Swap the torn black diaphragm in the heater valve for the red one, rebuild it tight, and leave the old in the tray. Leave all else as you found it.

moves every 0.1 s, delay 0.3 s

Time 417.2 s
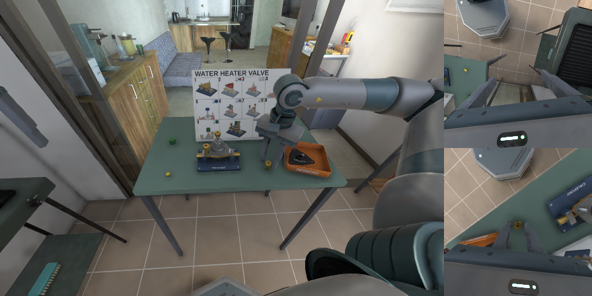C543 R545613344500600500423500564037e629547331 L384564310500600500407500462128e352510232

hold
R500499499
hold
hold
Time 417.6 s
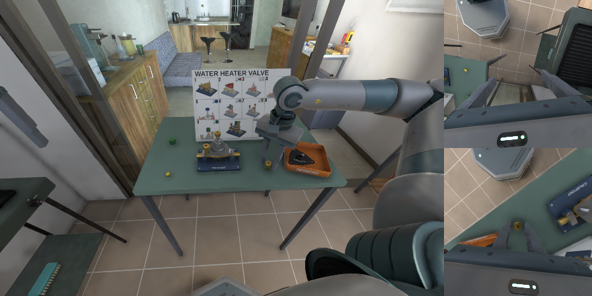C543 R545613344500600500423500564023e629547331 L384564310500600500407500462128e352510232

hold
R499491499500490500500
R497483500500478500500
R487471502500463500500
R475463504500451500500e474481519
R461460506500443499500e461475528
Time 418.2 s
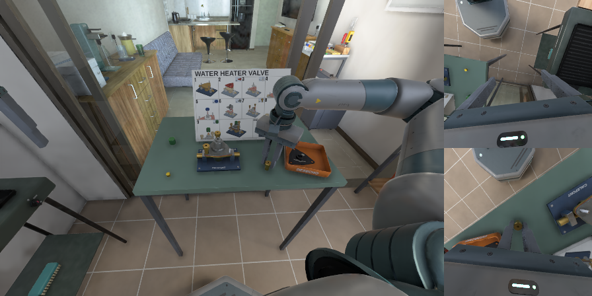C543 R545611344500600500418500557023e629546331 L384564310500600500407500462128e352510232

R451460508500439499500
R445463508500438500500
R443466508500438500500
R445471508500438501500e444486528
